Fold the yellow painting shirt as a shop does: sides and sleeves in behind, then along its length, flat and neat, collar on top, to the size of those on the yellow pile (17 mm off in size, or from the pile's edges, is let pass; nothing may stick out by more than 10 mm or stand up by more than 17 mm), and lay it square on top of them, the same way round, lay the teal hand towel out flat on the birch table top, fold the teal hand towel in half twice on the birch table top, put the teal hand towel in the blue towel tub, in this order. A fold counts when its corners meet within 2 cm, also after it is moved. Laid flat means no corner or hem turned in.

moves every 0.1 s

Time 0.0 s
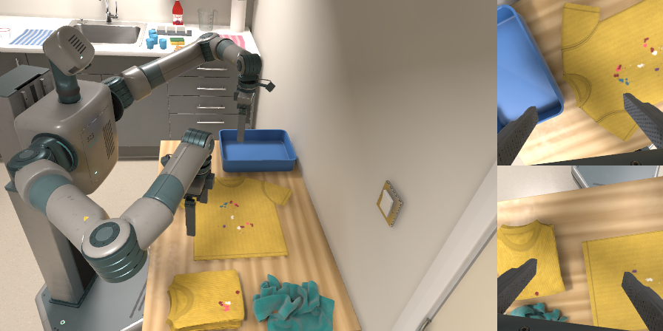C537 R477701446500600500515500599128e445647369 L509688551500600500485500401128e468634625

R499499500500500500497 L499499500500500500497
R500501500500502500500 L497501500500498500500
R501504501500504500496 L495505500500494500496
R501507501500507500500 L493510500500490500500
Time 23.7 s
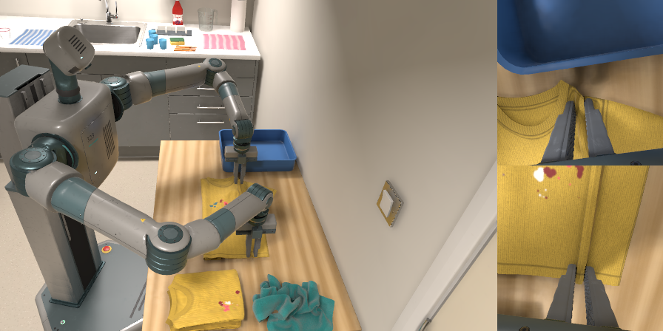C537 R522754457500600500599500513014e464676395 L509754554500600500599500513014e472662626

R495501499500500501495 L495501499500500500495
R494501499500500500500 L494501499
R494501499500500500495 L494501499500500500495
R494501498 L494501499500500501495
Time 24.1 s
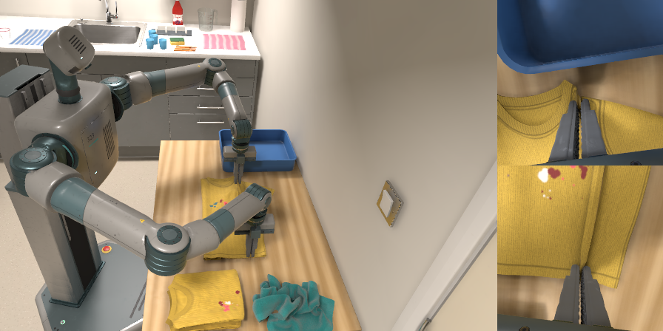C537 R521754457500600500599500513004e464676395 L508754553501600500599499513005e472662627

R495501498 L494501499
hold
R497501499
hold
hold
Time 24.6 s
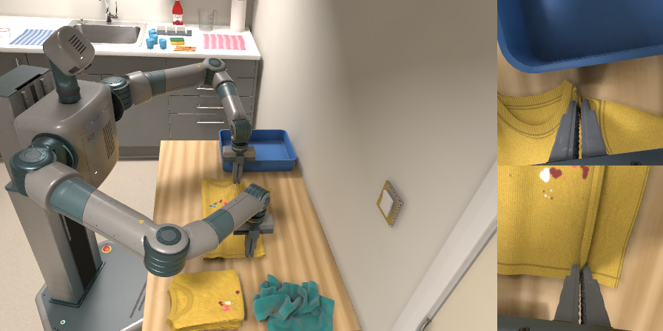C537 R520754457500600500599500513004e463676394 L507754553500600500599500513005e472662627

R494492498 L494492500
R490484497 L490484499
R486476497e497485491 L487476499
R484473497 L485473498e496485504
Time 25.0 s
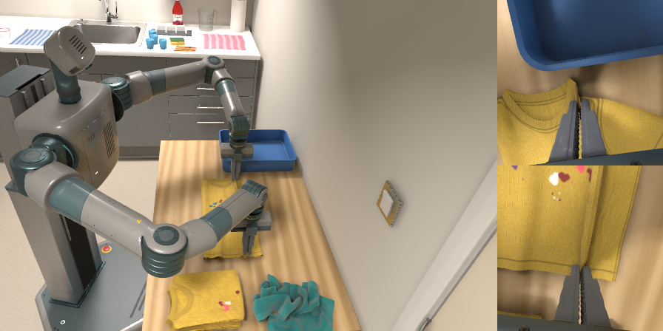C537 R517749456500600500599500513003e463673392 L504749553500600500599500513005e471660628

R484474496 L484473498
R484474496 L483474498
R483475496 L483474498
R482474496 L482474497
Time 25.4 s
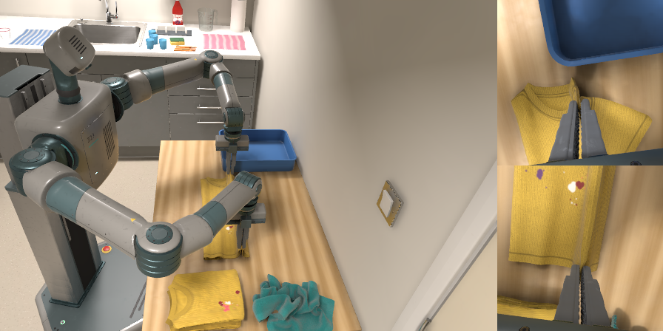C537 R512740455500600500599500513003e461668388 L498740553500600500599500513005e469655630

R480473496 L481474497
R478473496 L479473497
R477473496 L477472496
R476472495 L476472496
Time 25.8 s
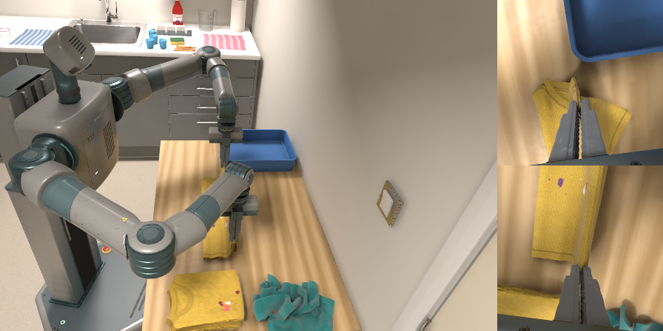C537 R505731454501600500599500513003e458663383 L491731552500600500599500513005e467651632

R475473496 L475473496e496483501
R475473495 L475474496e496483501
R475476496 L475475496e497485499
R476477496 L476477496
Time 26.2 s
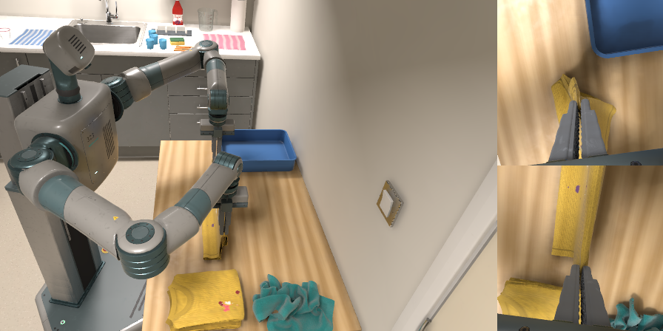C537 R496722453501600500599499513003e455658379 L483722551500600500599500513005e465646633

R477479496 L477479496
R478481496 L479481497
R480483496 L480483497
R481484497 L481484497
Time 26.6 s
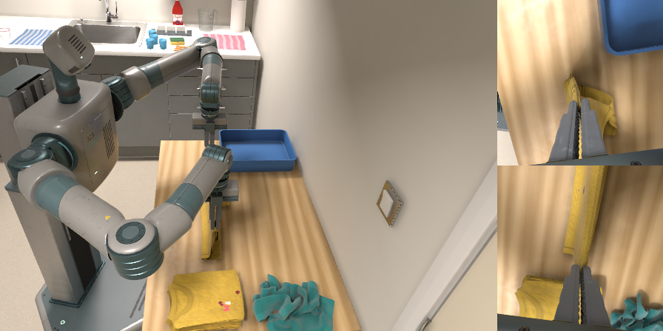C537 R489716452500600500599500513003e452654376 L476716550500600500599500513005e463642633

R482486497 L482485497
R482486497 L482487497
R483488497 L483488497
R484489497 L484489497
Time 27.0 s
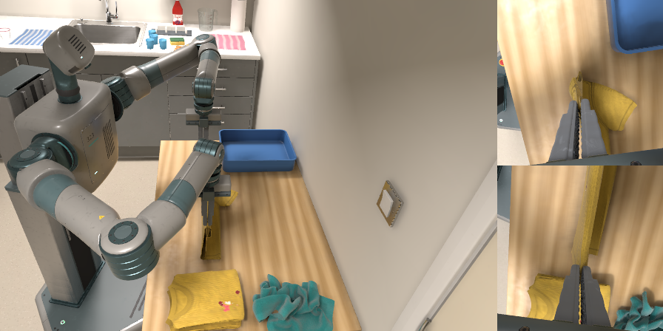C537 R483712451500600500599500513003e450651374 L470712549500600500599500513005e463639633

R489493498 L489493498
hold
hold
L499499500
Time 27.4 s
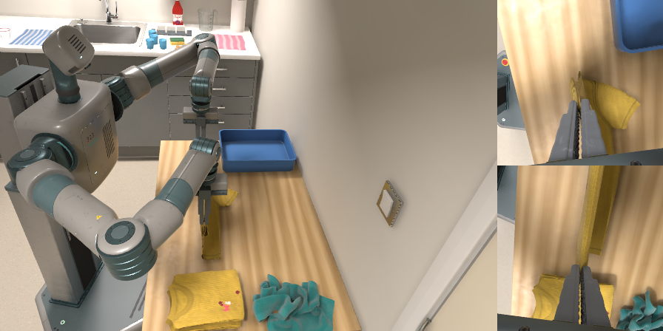C537 R482710451500600500599500513003e449651373 L468711549499600500599501513005e463638633

hold
hold
hold
hold
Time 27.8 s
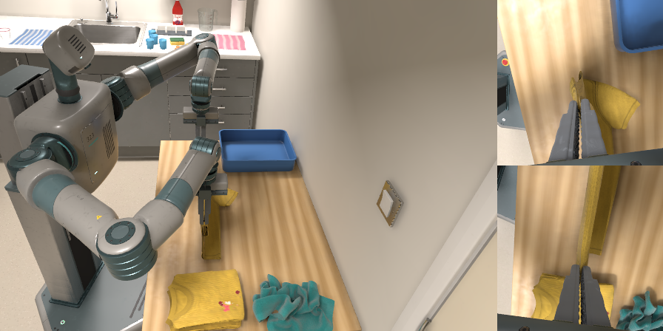C537 R482710451500600500599500513003e449651373 L468711549500600500599501513005e463638633

L498499499
hold
hold
hold
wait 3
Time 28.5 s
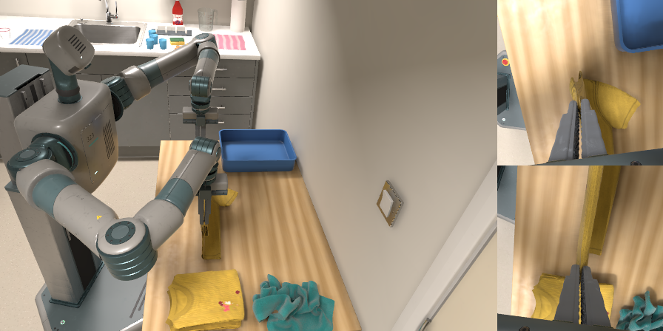C537 R482711451500600500599500513003e449651373 L468711549500600500599501513005e463638633

R499506499 L500505500
R499512500 L501512500
R499517500 L502517500
R501519500e501509500 L503519501e504509497
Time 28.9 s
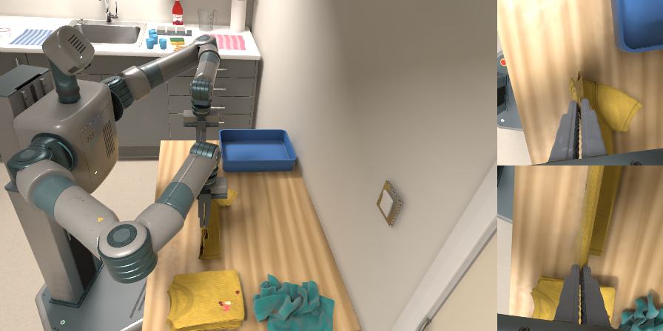C537 R482715451500600500599500513003e449653373 L469715549499600500599501513005e463640633

R504519500 L506519501
R506519500 L509519502
R512519502 L513519502
R517520503 L517519503
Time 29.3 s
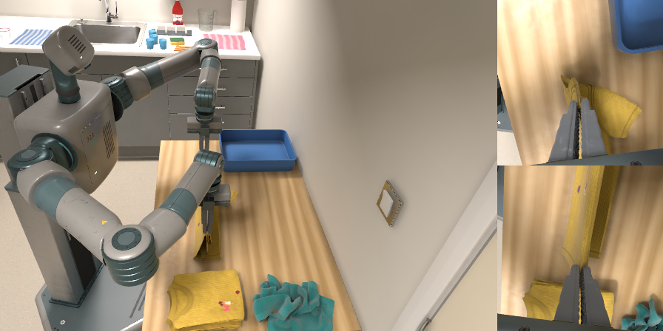C537 R485722451500600500599500513003e450656373 L473722549499600500599501513005e464644633

R520519503 L519519503
R521519503 L520519503
R520519503 L519519503
R519519503 L518518503
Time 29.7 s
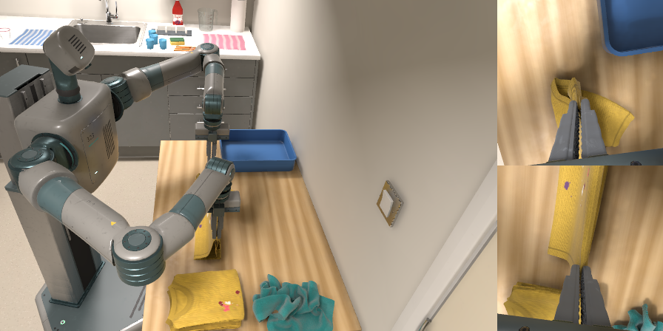C537 R492729452500600500599501513003e453660377 L480729550499600500599501514005e465648633

R518519502 L518518503
R519518502 L519518503
R519517502 L519518503e505506495
R519518503 L519518503e505505495
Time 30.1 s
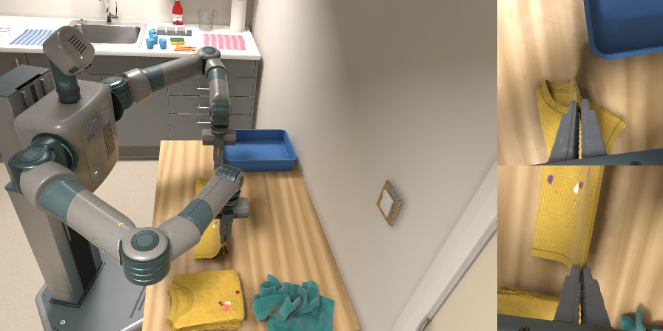C537 R499736453499600500599501513003e456664380 L487736551499600500599501513005e467652632

R518517503 L519517503e505508496
R518516503 L518516503e505510496
R517516503 L517516502
R517516502 L517516502
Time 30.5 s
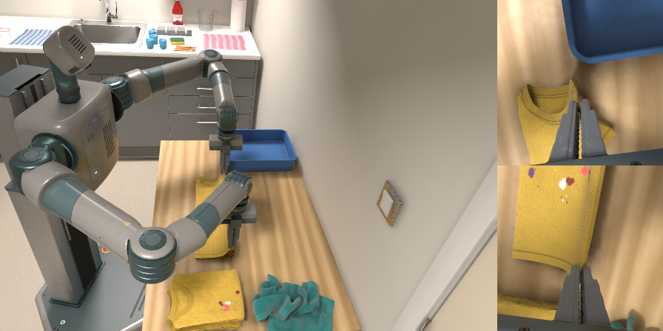C537 R506742454499600500599501513003e458668384 L493742552499600500599501513005e468655631

R516515502 L516515502
R516515502 L516514503
R515514502 L515513502
R515512502 L515512502
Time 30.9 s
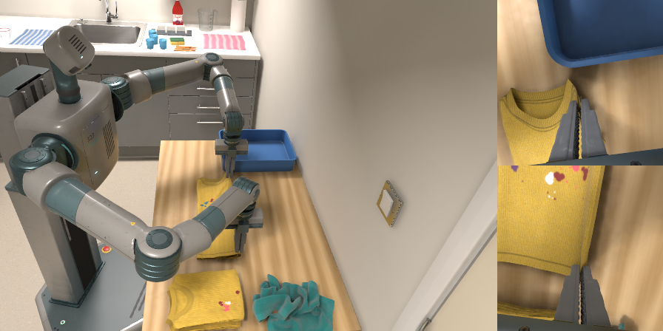C537 R512747455499600500599501513003e460671387 L499747553499600500599501513005e469658630

R514510502 L514510502
R514509501 L514509502
R513508501 L512508502
R511506501 L512506502
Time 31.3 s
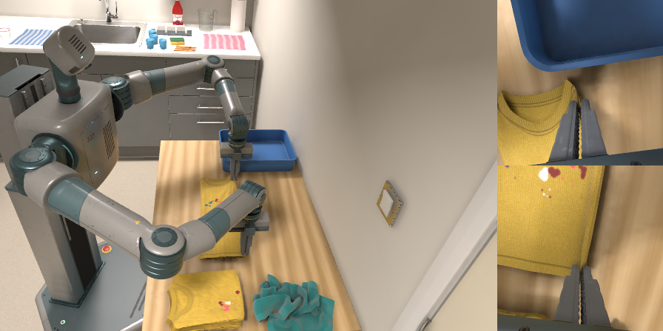C537 R517751456500600500599500513003e462673390 L504751554499600500599501513005e471660628

R507504501 L508503501
R503501500
hold
L499499499501500499500
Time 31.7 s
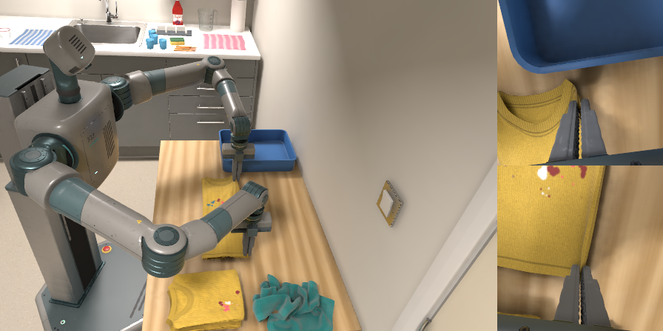C537 R518751456500600500599500513004e463674392 L506751554500600500599501513005e471660628

hold
hold
hold
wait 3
R500499500500500500510 L500498500500500500510
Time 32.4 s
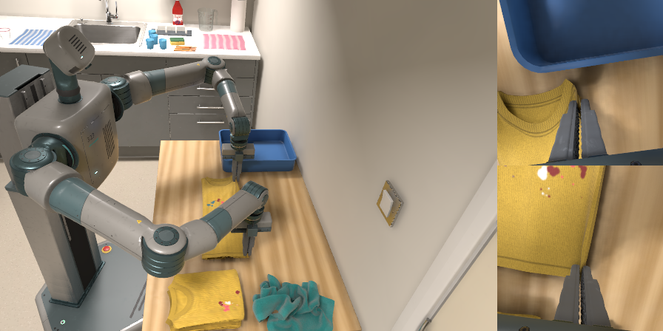C537 R518751456500600500599500513004e463674392 L506751554500600501599500513005e471660627

R501499500500500500516 L501498500500500500515
R502498500
R502498500500500500515 L502498500500500500515
R502498500 L502498500
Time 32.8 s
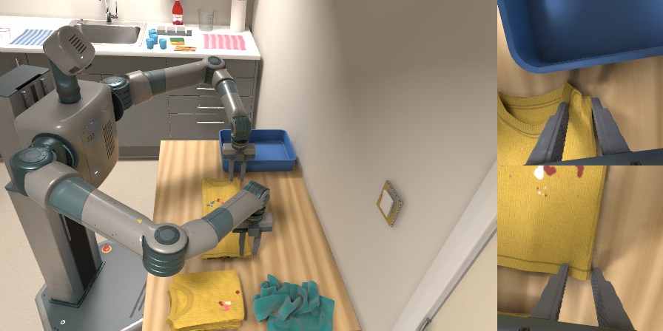C537 R519751456500600500599500513034e463674393 L507751554500600500599500513035e471660627

R502498500500500500515 L503498500500500500515
R503498500 L503498500
R502497500 L502497500
R501496500 L501495500
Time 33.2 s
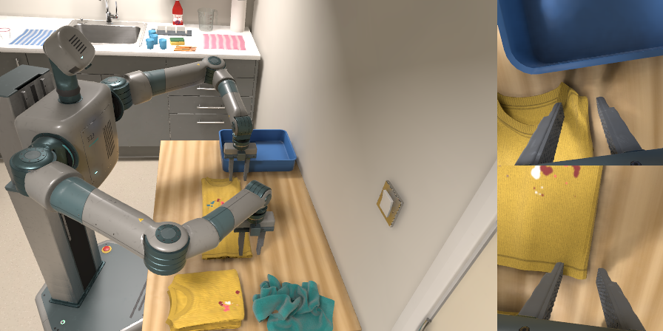C537 R520751456500600500599501513049e463674393 L508751554500600500599500513050e472660627

R500493500 L500492499
R499487500 L499487498
R497481501 L499481498e501490498
R496472502 L499473496e500485499
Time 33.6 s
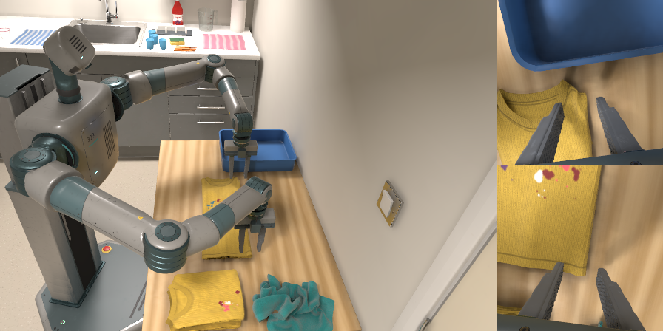C537 R520746456500600500599500513049e464672393 L508746554500600500599500513050e471658627

R495468503 L500468495e501482497
R496474502 L500474496e502488496
hold
L499496499
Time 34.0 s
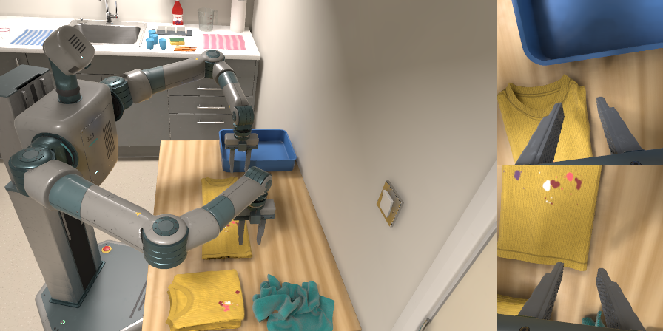C537 R519738457500600500599500513049e464667393 L508738553500600500599500513050e471653627

L499499499
hold
hold
R499507499500500499497 L498507499500500500497
R499516498500500499494 L498516498
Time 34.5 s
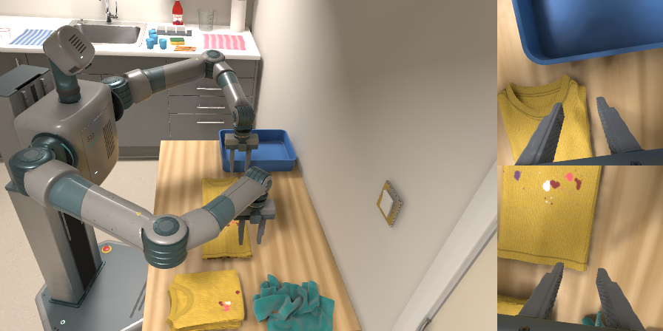C537 R519739457500600500599500513048e464667393 L508739552500600500599500513047e471654627

R500522498 L498522498500500500497
R500522498500500500496 L498521498500500500493
R500520498 L497519498
R499518498 L498518499
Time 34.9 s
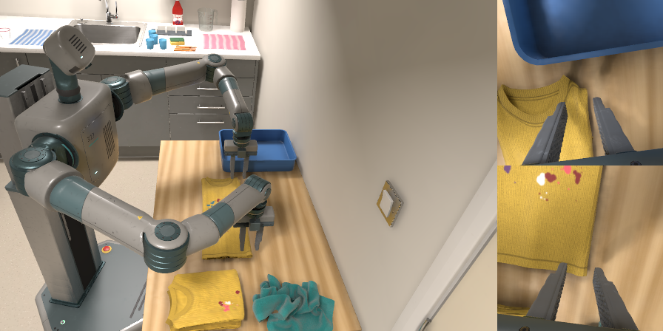C537 R520747457500600499599500513039e463671393 L508747552499600500599501513040e472658626

R499516499 L498516499
R499515499 L499515500
R499513500 L499513499
R499511499 L499511499
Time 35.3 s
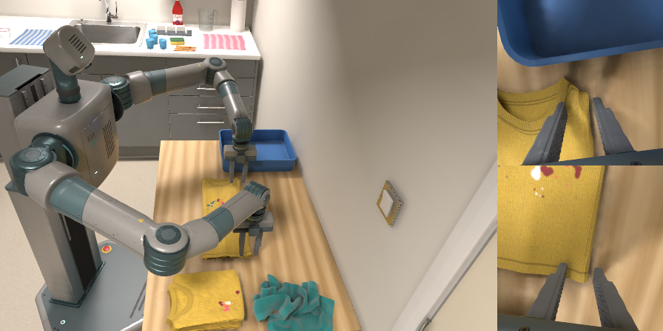C537 R520753456500600499599500513039e463675393 L508752552499600500599501513040e473661625

R499507499
R499503499 L499503500
hold
L499501500
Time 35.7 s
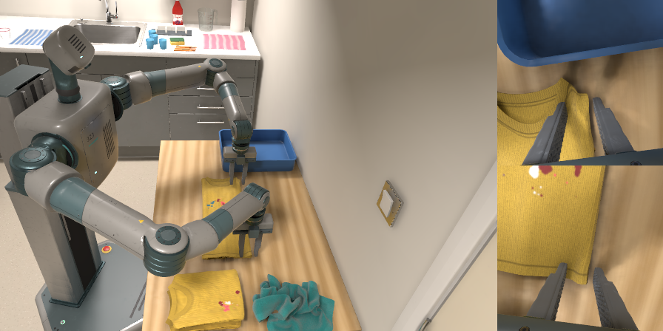C537 R520754456500600499599500513039e463675394 L508754552499600500599501513040e473662625

hold
hold
R498501499501500500495 L498501500500500499495
R497501499501500500490 L497501500500500499490
R496501499 L496500500
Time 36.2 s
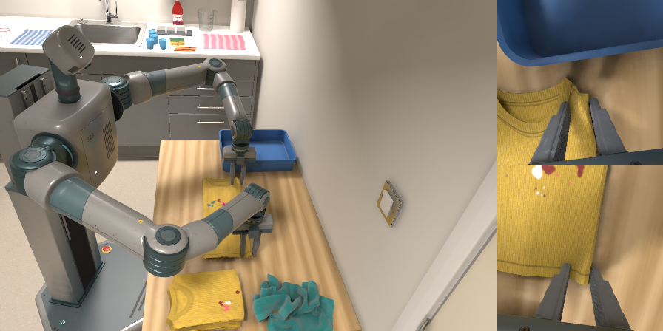C537 R519754456500600500599500513029e463676393 L507754552500600500599500513030e473662626

R496501499500500499494 L496501499501500500495
R495501499 L495501499
R495501499500500500496 L495501499501500500495
R495501499 L495501500
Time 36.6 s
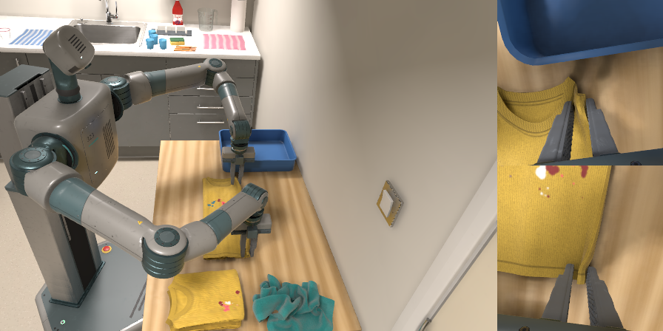C537 R518754456500600500599500513020e463676392 L506754551500600500599500513019e473662626

R495501499500500500494 L495501500500500500495
R494501499 L495501500
R495502499500500500495 L495501500500500500495
R495502499e500502500 L494501499e501498498
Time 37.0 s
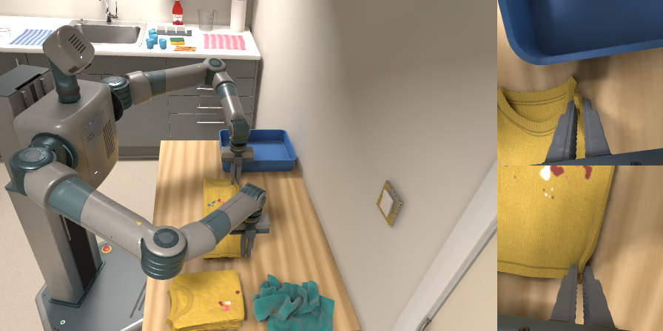C537 R517754456500600500599500513008e462676392 L505754551500600500599500513009e472662626

R495502499500500500495e499499498 L495501499500500500495
R495501499 L495501499501500500495
R495501498 L496501500
hold
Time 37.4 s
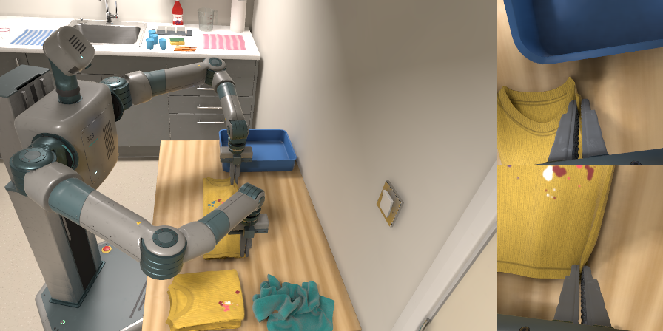C537 R516754456500600500599500513004e462675391 L504754551500600500599500513006e472661626

hold
hold
R494491498 L494490500
R490481497 L490480500
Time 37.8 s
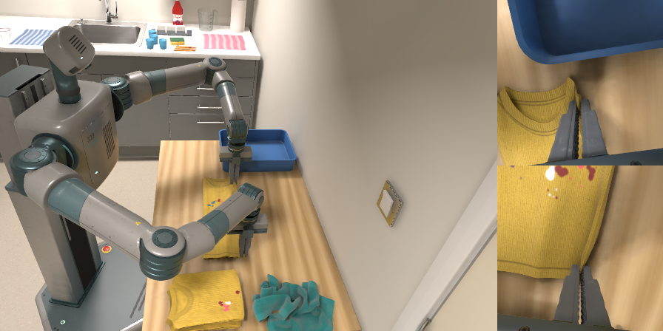C537 R515753456500600500599500513004e462674390 L503753551500600500599500514006e472661626

R485472496 L486471499
R483468496 L484468498
R481468495 L482468498
R481469496 L482469498
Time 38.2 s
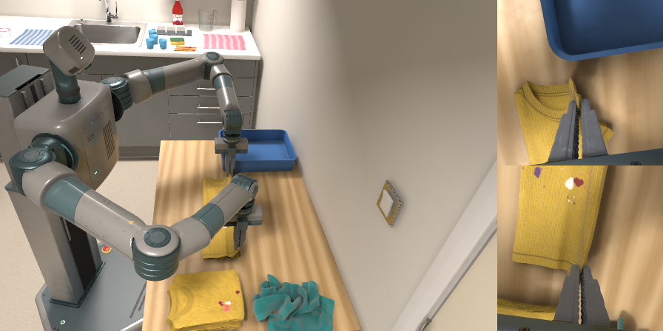C537 R509742455501600500599499513004e460669386 L498742551500600500599500513006e470656629

R478469496 L480469497
R476469495 L477469496e495482504
R473469495 L473468495
R472469495 L471469495
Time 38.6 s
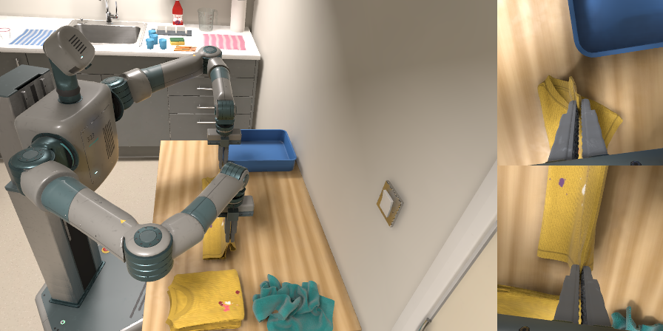C537 R501732453501600500599499513004e457663382 L490731550500600500599500513006e468650630

R472470495 L472471495
R473473496 L474473496
R476476496 L476476497
R478478497 L478478497
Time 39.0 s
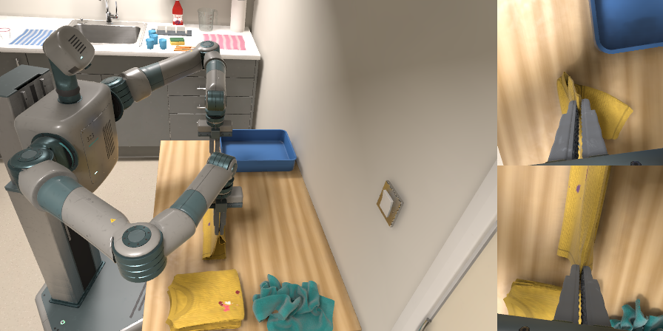C537 R493723452501600500599499513004e454658377 L481722549500600500599500513006e466646631

R481480496 L480480497
R481482496 L482481497
R483483497 L483483497
R484484497 L484484497
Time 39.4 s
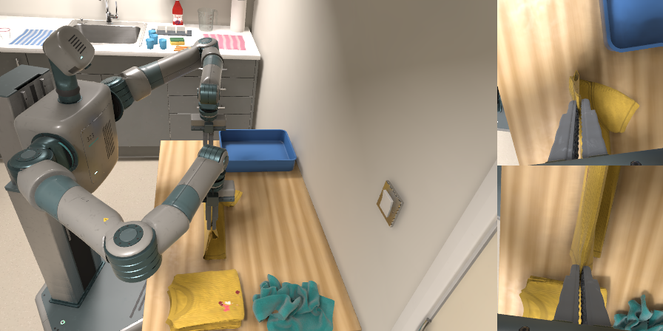C537 R487716452500600500599500513004e451655375 L475716548500600500599500513006e465642632

R486486498 L485486498
R487488498 L487488498e498490500
R491492498
L495496499
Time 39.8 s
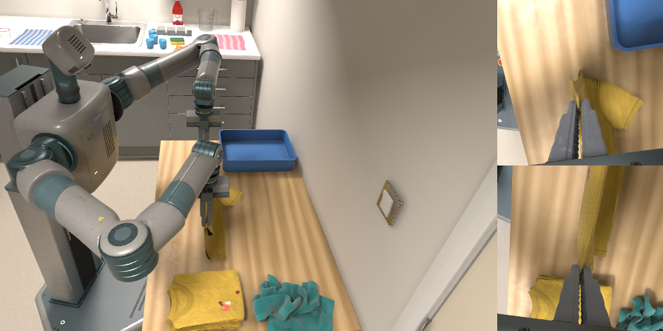C537 R483713451500600500599500513004e450652373 L471713548500600500599500513006e464639631

hold
L499499500
hold
hold
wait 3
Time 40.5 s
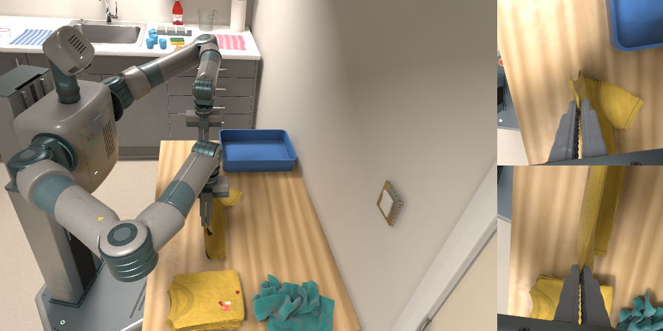C537 R483713451500600500599500513004e450652373 L471713548500600500599500513006e464639631

R500503500 L501502500
R501506500e501502501 L502506500
R503509500e502503502 L505509501
R504510501 L507510501
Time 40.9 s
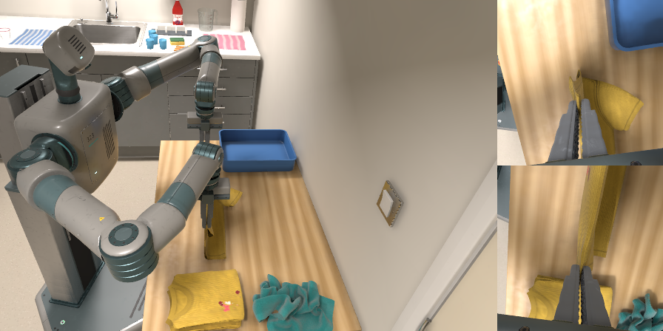C537 R484715451500600500599500513004e450653373 L473715548500600501599500513006e465640631

R508511501 L511510502
R512511502 L514511502
R518512502 L519512503
R522512503 L522512503
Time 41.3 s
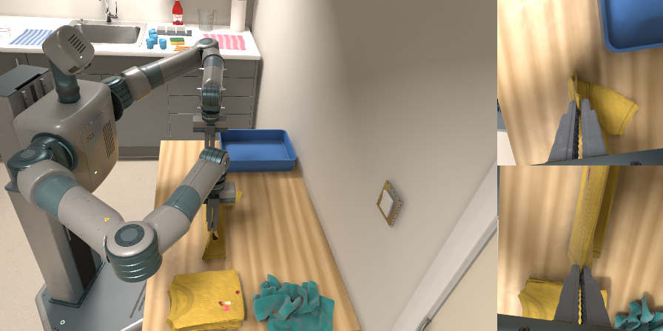C537 R489719452500600500599500513004e452655375 L478719548499600501599500513006e465643631

R524513503 L524513504
R524513504 L523513504
R522514503 L522513503
R520514503 L520514503
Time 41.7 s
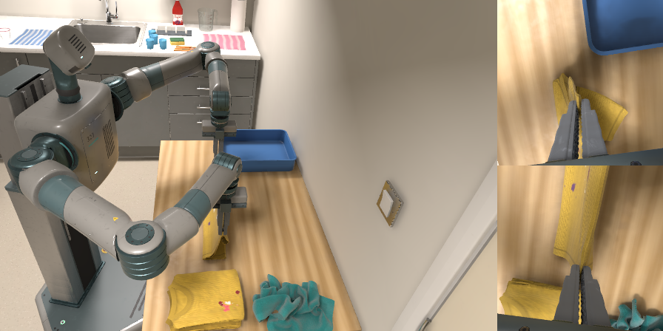C537 R497724453500600500599501513004e455658379 L487724550499600500599501513006e467646631

R519514503 L519515503
R519515503 L518515503
R518516503 L518515503e504508498
R517516502 L518516503e504505497
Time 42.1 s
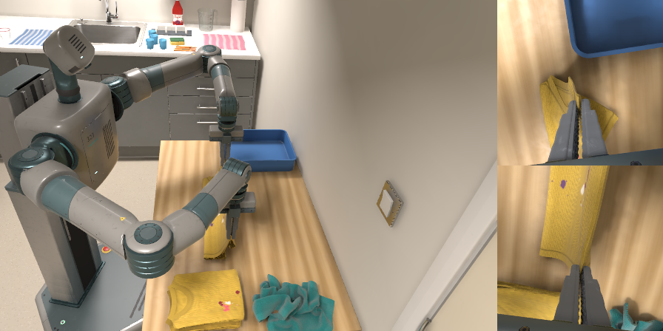C537 R504730454500600500599500513004e457662382 L493730551499600500599501513006e468649630

R517516502 L516517502e505507496
R515516501 L515516502
R510511501 L510510501
hold
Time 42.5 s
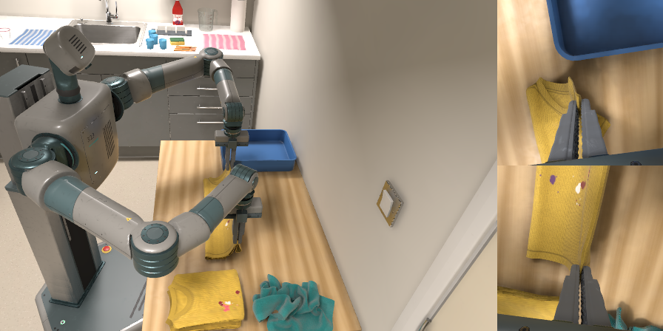C537 R509735455500600500599500513004e459665385 L498735551499600500599500513006e469652629

hold
hold
hold
hold
R502499500 L502499500
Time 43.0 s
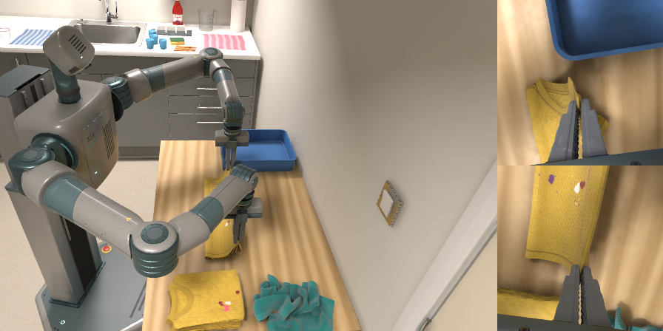C537 R509735455500600500599500513004e459665385 L498735551500600500599500513006e469652629

R505498501 L505498500
R507498501 L508497501
R508497501 L509497501
R508497501 L509497501
